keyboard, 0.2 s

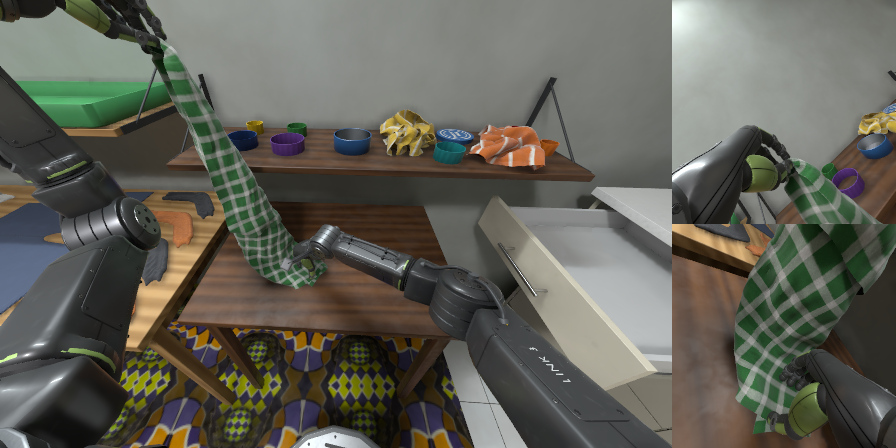R -95 568 448, 1 100 -1, -61 1 79, 45, tips 15 17 125, 21 77 125, 4 77 125, -13 78 122, -27 80 109. L -297 13 456, 31 71 63, -31 71 -64, 0, tips 21 -55 120, 20 -69 125, 4 -43 122, -13 -54 121, -28 -56 109. Base. Head 10 40. Camera 1341, 0 65 76, 100 0 0

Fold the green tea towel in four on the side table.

R> f2 s1
